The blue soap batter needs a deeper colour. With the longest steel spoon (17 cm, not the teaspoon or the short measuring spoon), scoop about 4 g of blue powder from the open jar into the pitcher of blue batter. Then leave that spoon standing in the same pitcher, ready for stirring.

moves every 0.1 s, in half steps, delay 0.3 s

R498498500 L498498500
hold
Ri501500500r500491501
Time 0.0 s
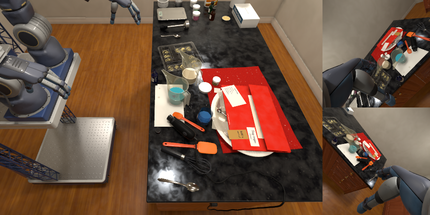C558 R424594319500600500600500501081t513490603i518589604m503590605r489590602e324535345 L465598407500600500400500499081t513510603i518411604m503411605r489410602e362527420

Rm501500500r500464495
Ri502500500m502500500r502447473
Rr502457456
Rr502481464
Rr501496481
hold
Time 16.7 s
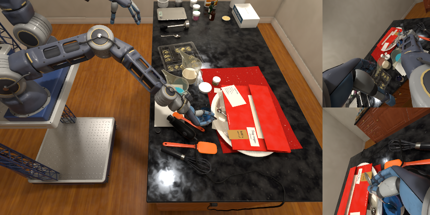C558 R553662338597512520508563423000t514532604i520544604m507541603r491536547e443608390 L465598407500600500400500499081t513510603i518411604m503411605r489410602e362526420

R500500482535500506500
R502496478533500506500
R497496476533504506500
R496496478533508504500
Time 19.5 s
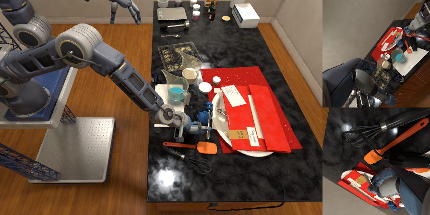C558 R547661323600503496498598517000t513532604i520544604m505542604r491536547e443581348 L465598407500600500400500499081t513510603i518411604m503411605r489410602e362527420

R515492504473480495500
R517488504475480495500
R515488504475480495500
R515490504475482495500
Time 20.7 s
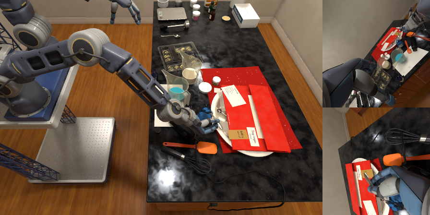C558 R555656329595504530509591460000t513532604i520544604m505542604r491536547e446588356 L465598407500600500400500499081t513510603i518411604m503411605r489410602e362527420

R494488519469500493500
R494486519469502493500e491544579
R496486521469502493500e489554580
R496488517475500495500e491552561
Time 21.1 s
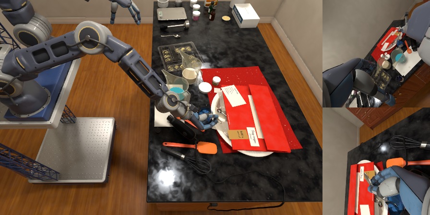C558 R554655332595506529513580441000t513532604i520544604m505542604r491536547e445591371 L465598407500600500400500499081t513510603i518411604m503411605r489410602e362527420

R497490510483500496500e492538539
R497494506492500497500e494520521
hold
Rt500510497i499498500
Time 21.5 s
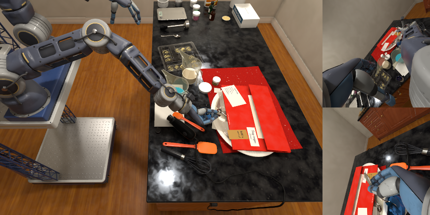C558 R554653336596509527516564424000t513532604i520544604m505541604r491536547e443601386 L465598407500600500400500499081t513510603i518411604m503411605r489410602e362527420

hold
hold
hold
hold
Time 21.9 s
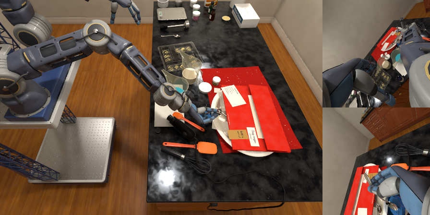C558 R554652337596508527516562423000t513532604i520544605m505541604r491536547e442603389 L465598407500600500400500499081t513510603i518411604m503411605r489410602e362527420

R498498498
hold
R498498498
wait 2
R496500502494502499500
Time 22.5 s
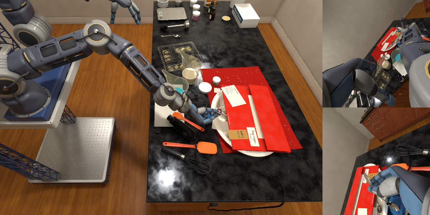C558 R554653336596508527516562423000t513532604i520544605m505541604r491536547e442603389 L465598407500600500400500499081t513510603i518411604m503411605r489410602e362527420

R496502504488504497500e495544527
R497504510479504494500
R498504514473506491500e482586542 Le500500500
R498506514473506491500e478592539
R498508514477504492500t499510496i499497498m499495498
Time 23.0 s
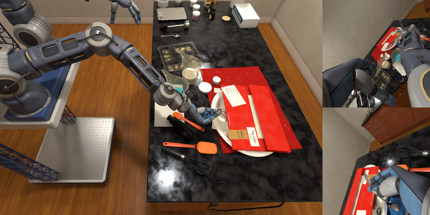C558 R554653337597509525515556419000t513532604i520544605m505541604r491536547e442608392 L465598407500600500400500499081t513510603i518411604m503411605r489410602e362527420

R497514508485504494500
R496518504494502497500
R498516500
R498510498
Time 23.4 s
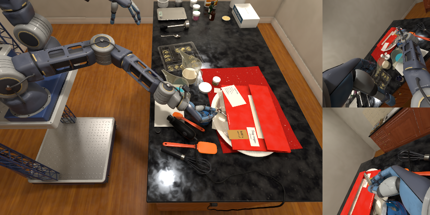C558 R553655340598508520515540409000t513532604i519544605m505542604r491536547e438625399 L465598407500600500400500499081t513510603i518411604m503411605r489410602e362527420

R498504498
hold
hold
hold
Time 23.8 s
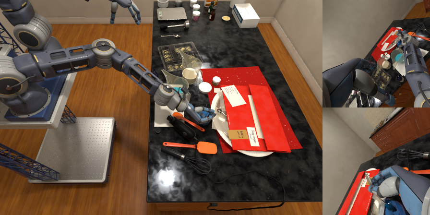C558 R553659340598507519515538409000t513532604i519544605m505541604r491536547e437631400 L465598407500600500400500499081t513510603i518411604m503411605r489410602e362527420

hold
hold
hold
hold
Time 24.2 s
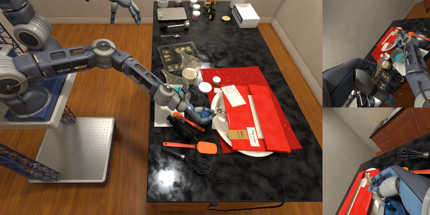C558 R553659340598507519515538409000t513532604i519544605m505541604r491536547e437631399 L465598407500600500400500499081t513510603i518411604m503411605r489410602e362527420

hold
hold
hold
hold
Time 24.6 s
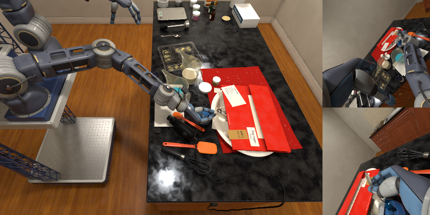C558 R553659340598507519515538409000t513532604i519544605m505541604r491536547e437631399 L465598407500600500400500499081t513510603i518411604m503411605r489410602e362527420

hold
hold
hold
hold
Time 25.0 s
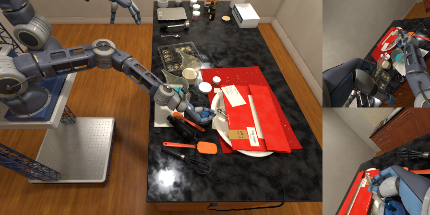C558 R553659340598507519515538409000t513532604i519544605m505541604r491536547e437631399 L465598407500600500400500499081t513510603i518411604m503411605r489410602e362527420

hold
hold
hold
hold
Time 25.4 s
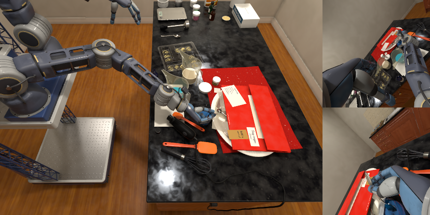C558 R553659340598507519515538409000t513532604i519544605m505541604r491536547e437631399 L465598407500600500400500499081t513510603i518411604m503411605r489410602e362527420

hold
hold
hold
hold
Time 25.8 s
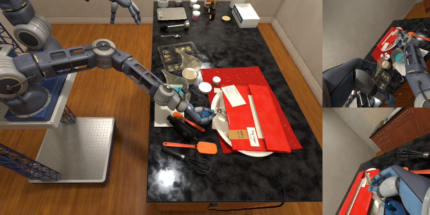C558 R553659340598507519515538409000t513532604i519544605m505541604r491536547e437631399 L465598407500600500400500499081t513510603i518411604m503411605r489410602e362527420

hold
hold
hold
Rt499509497
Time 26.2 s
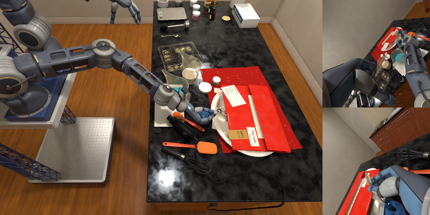C558 R553659340598507519515538409000t513532604i519544605m505541604r491536547e437631399 L465598407500600500400500499081t513510603i518411604m503411605r489410602e362527420

hold
hold
hold
hold
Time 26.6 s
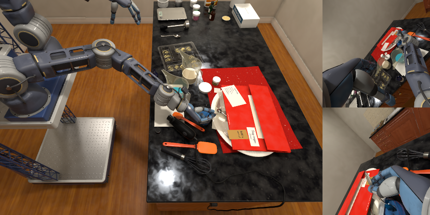C558 R553659340598507519515538409000t513532604i519544605m505541604r491536547e437631399 L465598407500600500400500499081t513510603i518411604m503411605r489410602e362527420

hold
hold
hold
hold
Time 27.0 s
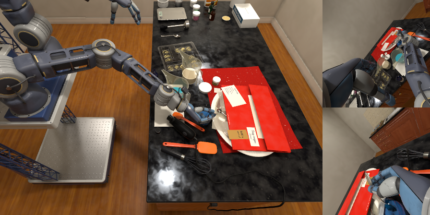C558 R553659340598507519515538409000t512532604i519544604m505541604r491536547e437631399 L465598407500600500400500499081t513510603i518411604m503411605r489410602e362527420

hold
hold
hold
hold
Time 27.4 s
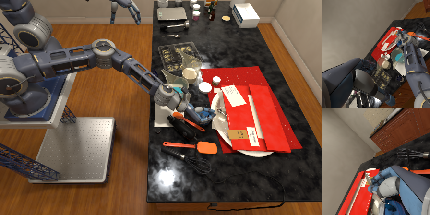C558 R553659340598507519515538409000t512532604i519544604m505541604r491536547e437631399 L465598407500600500400500499081t513510603i518411604m503411605r489410602e362527420

hold
hold
hold
hold
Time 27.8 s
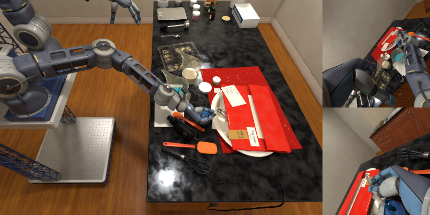C558 R553659340598507519515538409000t512532604i519544604m505541604r491536547e437631399 L465598407500600500400500499081t513510603i518411604m503411605r489410602e362527420

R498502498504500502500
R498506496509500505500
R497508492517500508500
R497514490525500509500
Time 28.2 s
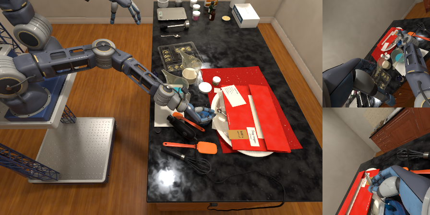C558 R553659340598507519515538409000t512532604i519544604m505541604r491536547e437631399 L465598407500600500400500499081t513510603i518411604m503411605r489410602e362527420

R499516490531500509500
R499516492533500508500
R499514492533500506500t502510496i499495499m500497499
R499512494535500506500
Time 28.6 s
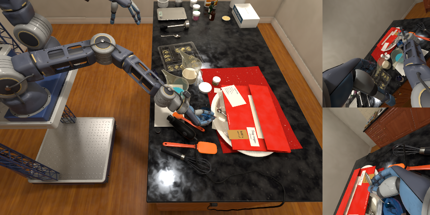C558 R553662338597510520512553416000t512532604i519544604m505541604r491536547e440623397 L465598407500600500400500499081t513510603i518411604m503411605r489410602e362527420

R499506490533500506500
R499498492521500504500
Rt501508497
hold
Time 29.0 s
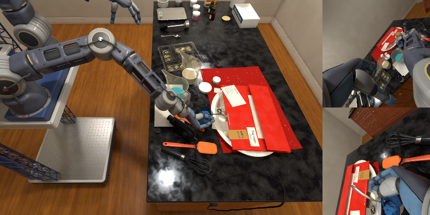C558 R554665337597509522509571430000t513536603i519543605m505540604r491536547e444611388 L465598407500600500400500499081t513510603i518411604m503411605r489410602e362527420

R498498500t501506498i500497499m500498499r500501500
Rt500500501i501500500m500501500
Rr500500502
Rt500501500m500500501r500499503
